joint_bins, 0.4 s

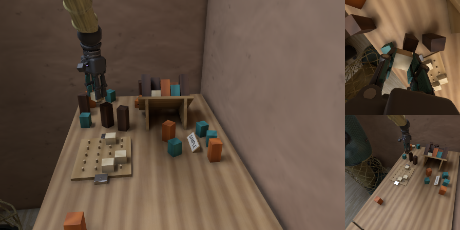R joints 135 21 35 117 -58 -46 43, 643 -86 161, 1 1 -100, 32 -95 -1, 37. Torso joints 655. Base. Camera 334 -1075 591, 50 73 -47, 83 -55 3

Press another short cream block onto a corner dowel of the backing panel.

141 129 107 144 131 146 176 62 128 128 128 128
